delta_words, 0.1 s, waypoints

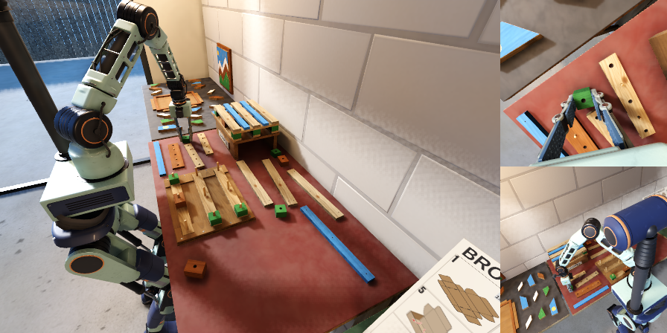R -338 602 1098, 0 100 0, 100 0 7, 35. Base. Camera 630, -1 59 81, 100 1 0

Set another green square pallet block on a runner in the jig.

R up 27 near 3 tipaway 0 close 34
